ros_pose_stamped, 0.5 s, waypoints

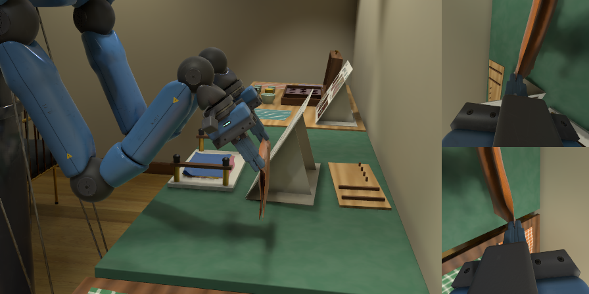R 583 -162 1019, 59 3 -81, 81 4 59, 2. L 573 72 1020, 59 3 -81, -81 -5 -59, 2. Base. Camera 684 -1232 1338, -16 95 -26, 99 17 2
right_pose: {position: {x: 0.5834, y: -0.1623, z: 1.0187}, orientation: {x: 0.655, y: 0.690, z: 0.224, w: 0.212}}
right_gripper: {position: 0.0019}
left_pose: {position: {x: 0.5731, y: 0.0720, z: 1.0197}, orientation: {x: -0.691, y: 0.654, z: -0.213, w: 0.224}}
left_gripper: {position: 0.0020}
base: {forward: 0.0000, left: 0.0000, turn_left: 0.000}

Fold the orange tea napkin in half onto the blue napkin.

right_pose: {position: {x: 0.5455, y: -0.1473, z: 1.0462}, orientation: {x: 0.641, y: 0.673, z: 0.266, w: 0.256}}
right_gripper: {position: 0.0009}
left_pose: {position: {x: 0.5357, y: 0.0878, z: 1.0474}, orientation: {x: -0.673, y: 0.641, z: -0.255, w: 0.268}}
left_gripper: {position: 0.0007}
